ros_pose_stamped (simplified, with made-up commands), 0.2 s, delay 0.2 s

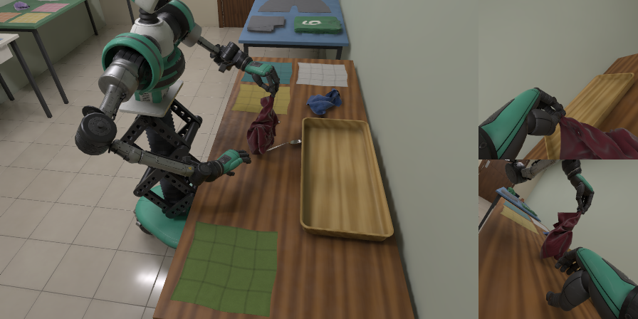R 382 -264 851, 28 46 -85, 45 72 53, 49, tips 15 15 124, 21 79 126, 4 79 126, -13 80 122, -27 82 109. L 487 -61 1054, 46 -18 -87, -81 32 -49, 0, tips 15 -57 117, 25 -59 126, 4 -52 124, -12 -50 121, -28 -52 110. Base. Camera 566 -1150 1680, -14 74 -66, 99 16 -3
right_pose: {position: {x: 0.3823, y: -0.2641, z: 0.8508}, orientation: {x: 0.263, y: 0.924, z: 0.267, w: 0.073}}
right_gripper: {position: 0.0493}
right_thumb: {thumb_x: 0.0150, thumb_y: 0.0147, thumb_z: 0.1243}
right_index: {index_x: 0.0211, index_y: 0.0788, index_z: 0.1257}
right_middle: {middle_x: 0.0041, middle_y: 0.0793, middle_z: 0.1257}
right_ring: {ring_x: -0.0128, ring_y: 0.0801, ring_z: 0.1217}
right_little: {little_x: -0.0272, little_y: 0.0823, little_z: 0.1090}
left_pose: {position: {x: 0.4874, y: -0.0615, z: 1.0538}, orientation: {x: -0.544, y: 0.800, z: -0.207, w: 0.144}}
left_gripper: {position: 0.0000}
left_thumb: {thumb_x: 0.0155, thumb_y: -0.0574, thumb_z: 0.1169}
left_index: {index_x: 0.0250, index_y: -0.0587, index_z: 0.1264}
left_middle: {middle_x: 0.0042, middle_y: -0.0521, middle_z: 0.1243}
left_ring: {ring_x: -0.0122, ring_y: -0.0501, ring_z: 0.1213}
left_little: {little_x: -0.0280, little_y: -0.0521, little_z: 0.1095}
base: {forward: 0.0000, left: 0.0000, turn_left: 0.000}

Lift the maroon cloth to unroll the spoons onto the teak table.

right_gripper: {position: 0.0491}
right_thumb: {thumb_x: 0.0151, thumb_y: 0.0144, thumb_z: 0.1243}
right_index: {index_x: 0.0212, index_y: 0.0791, index_z: 0.1257}
right_middle: {middle_x: 0.0041, middle_y: 0.0798, middle_z: 0.1257}
right_ring: {ring_x: -0.0128, ring_y: 0.0803, ring_z: 0.1217}
right_little: {little_x: -0.0272, little_y: 0.0821, little_z: 0.1090}
left_pose: {position: {x: 0.4867, y: -0.0614, z: 1.0565}, orientation: {x: -0.544, y: 0.799, z: -0.210, w: 0.144}}
left_thumb: {thumb_x: 0.0193, thumb_y: -0.0739, thumb_z: 0.1063}
left_index: {index_x: 0.0193, index_y: -0.0353, index_z: 0.1160}
left_middle: {middle_x: 0.0048, middle_y: -0.0446, middle_z: 0.1201}
left_ring: {ring_x: -0.0122, ring_y: -0.0500, ring_z: 0.1213}
